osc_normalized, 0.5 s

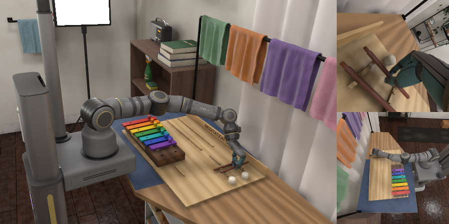R 582 -229 45, -15 2 -99, 1 -100 -2, 0, tips 12 32 104, 13 49 106, 5 37 59. Base. Camera -250 -1035 838, 46 77 -44, 87 -49 4

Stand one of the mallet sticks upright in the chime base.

[-0.151, 0.156, 0.462, 0.567, -0.302, 0.325, 1.00, 0.000, 0.000, 0.000, 0.000, 0.000, 0.000, 0.000, 0.001, -0.008, 0.000, 0.000, 0.000]
